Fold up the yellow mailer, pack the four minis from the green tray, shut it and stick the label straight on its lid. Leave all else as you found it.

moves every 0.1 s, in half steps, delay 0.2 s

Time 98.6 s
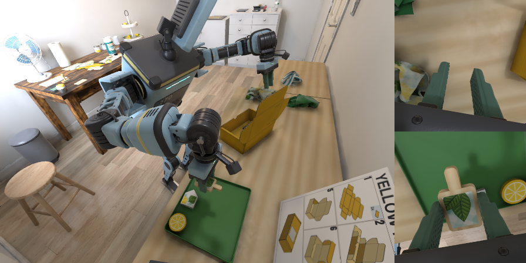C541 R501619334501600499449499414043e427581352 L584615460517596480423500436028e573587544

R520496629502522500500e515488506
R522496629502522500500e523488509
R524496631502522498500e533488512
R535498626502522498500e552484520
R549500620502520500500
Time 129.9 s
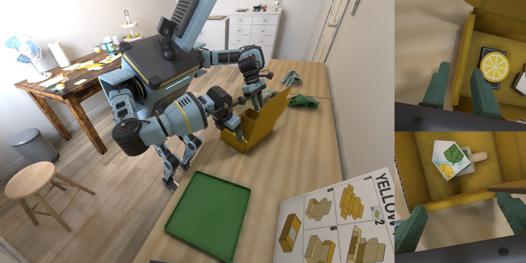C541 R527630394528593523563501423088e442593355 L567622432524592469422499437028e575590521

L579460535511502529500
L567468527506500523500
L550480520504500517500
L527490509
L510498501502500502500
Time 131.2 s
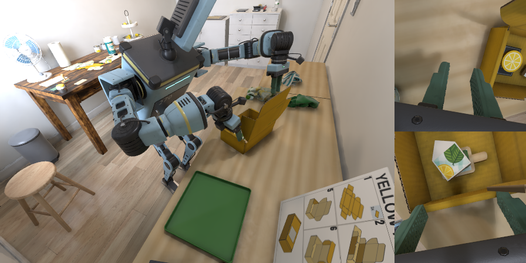C541 R527630394528593524563501423088e441593355 L585612441501597477423486437028e575587524

hold
hold
L521504472502500504472
L542506448501502506500
L554510433501502508500
L558508430501502510500
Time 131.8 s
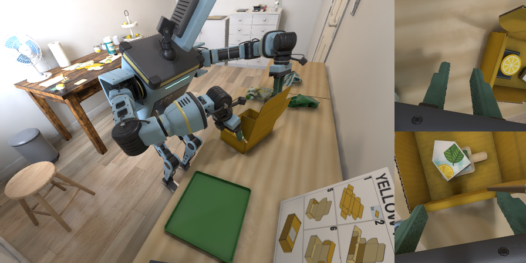C541 R527630394528593524563501423088e441593355 L589612435498597478423484438012e575587518

L552508433499502510500
L537508442499500508500
L528506449499500508500
L521506452497500510500
L489510451484500520500
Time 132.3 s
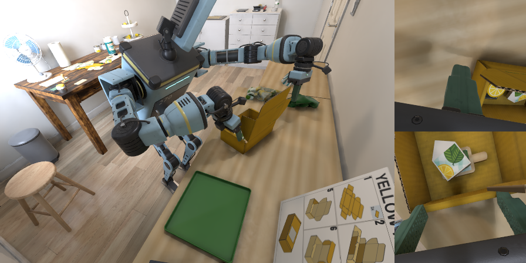C541 R527630394528593524563501423088e441593355 L601614420488597478425477438000e568584494

L449512452470500533500
L444508478471498527500e532546556
L459500508479496512500e535540582
L467496525484494500500e532532590
Re502504500 L469498527483490490500
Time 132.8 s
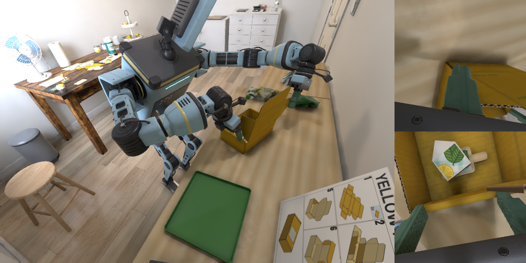C541 R527630394528593524563501423088e441593355 L591615413472587460432452444000e571591499

L469498527482486482500
L468498521481484474500
L463502508482482462500
L460504496483482452500
L463504486486484444500
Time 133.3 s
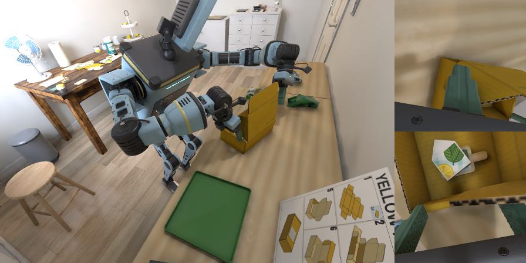C541 R527630394528593524564501423088e441592355 L583614419497582444430458443000e575596522

L469504474488486442500
L473504457490490447500
L478506443493494453500
L483514432500498462500e492498429
L491522433505500470500e489496430
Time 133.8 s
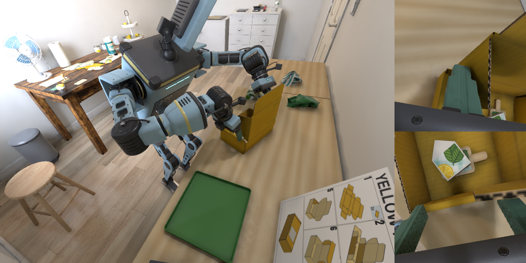C541 R527630394528593523563501422088e441592355 L575614412541566437423487437000e575596518

L504522448506500483500
L510522465
hold
hold
hold
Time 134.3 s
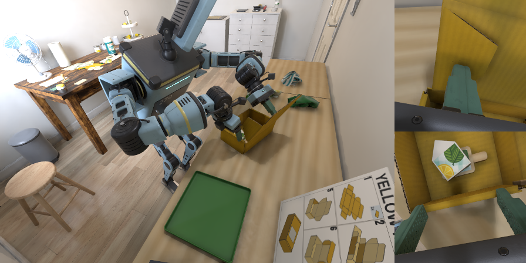C541 R527630394528593523563501422088e441592355 L574618402551560438423500436000e573596507

hold
hold
hold
hold
hold
hold
L503508494
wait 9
L489500509506500503500
L475490523510500505500
L470482531509500507500
L470480535509500509500
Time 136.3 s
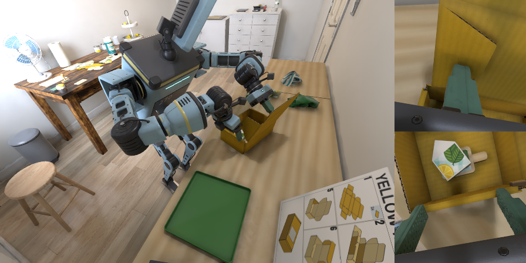C541 R527630394528593523563501422088e441592355 L571617404549563440423500436000e573596508

L467478547513500511500e502470516
L464476554517500514500
L468478551517500512500
L478486540513500509500
L490492521507500507500
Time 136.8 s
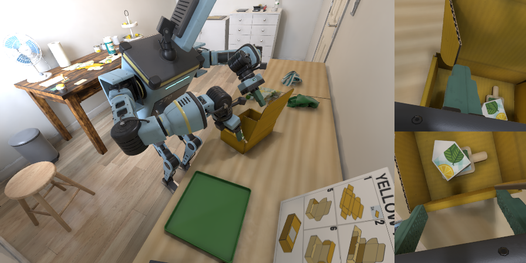C541 R527630394528593523563501422088e441592355 L562611417543573447423500437000e574589512

L497498506
L502502498502500500500
hold
hold
L507488491505512492540
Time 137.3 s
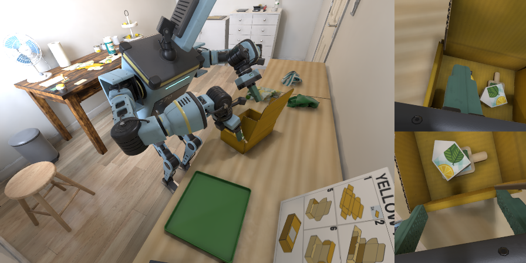C541 R527630394528593523563501422088e441592355 L560609420541576450423500437000e574588513

L510472483508526483540
L511458477509538475540
L513450473511544471540
L515446471514546467540
L513446469514548467527e494466499
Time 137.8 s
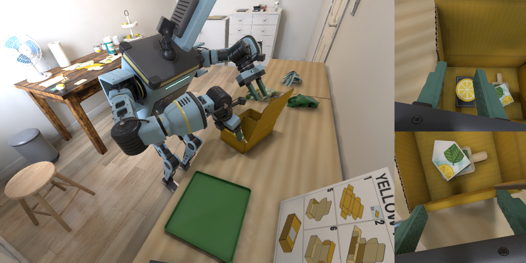C541 R527630394528593523563501422088e441592355 L562601416540572444411518459049e574584512

L513446469512548467500
L513444469512548467500
L513446471512548467500
L513448471514548467500
L515450469514548467500
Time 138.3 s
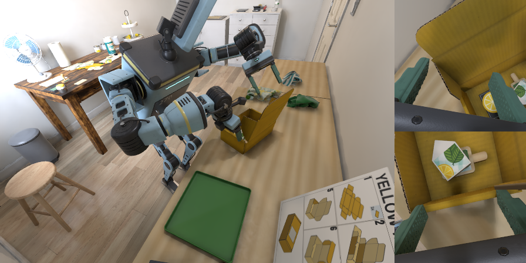C541 R527630394528593523563501422088e441592355 L565586408535568435412548503076e572576511

L518456466511546469500
L529462457509538473500
L540468444504526480500e486484464
L554480429501512488500e481488452
L565494423499504494500e478496439
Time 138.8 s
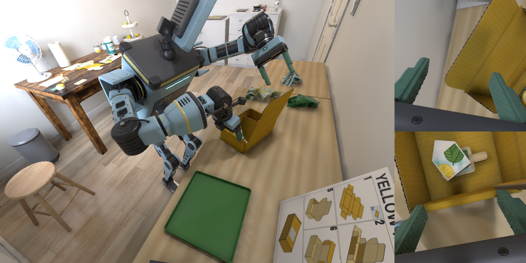C541 R527630394528593523563501422088e441592355 L571574398527566430435566537076e569571505

L563508424498500496500e477504437
L555520436498498498500e479512449
L537538458e491518471
L518546482498498500500
L507534495
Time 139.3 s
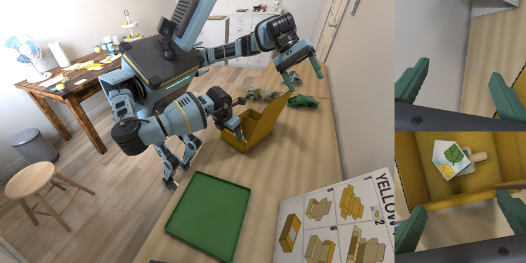C541 R527630394528593523563501422088e441592355 L584576381528564429438569538076e564572491

L504514498
hold
hold
L486502517504500498500
L468496537507500495500
L457494548511502493500
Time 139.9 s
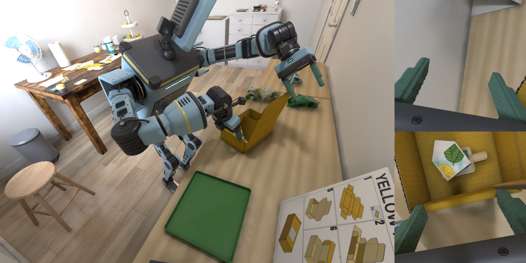C541 R527630394528593524563501422088e441592355 L584579381528564428438569537076e565574492

L451496547515502492500
L445498546517502490500e500470522
L441504544519500490500
L439512544519500490500
L439518540519502490500
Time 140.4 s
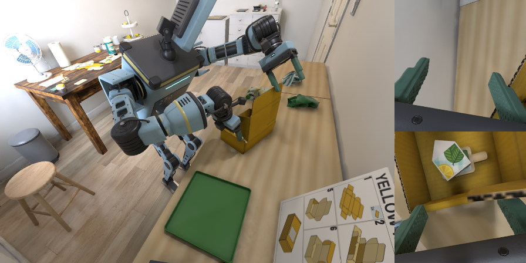C541 R527630394528593523563501422088e441592355 L571578394533569436444569546076e567569500

R500536500 L444524534517502492500
L451528529515500494500
L455530527513500495500e494486499
L457532525513500495500
L457538524510500499500
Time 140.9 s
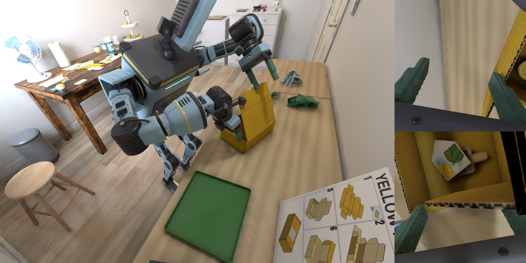C541 R527630394528593523563501422088e441592355 L556583405539575446451567556076e566565501

L457544522508500505500
L460550520505500507500
L462554518503500506500
L462558516504500504500
L462562514
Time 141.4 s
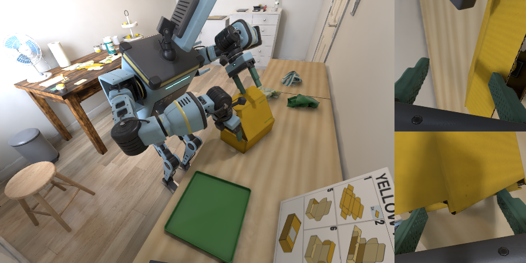C541 R527630394527593524564501423088e442592355 L545593412540578451451563561076e566567501

L470566513502500502500e505520494
L480570514e508526499
L486570515e510530501
L491568513e508532499
L493566511e508532499
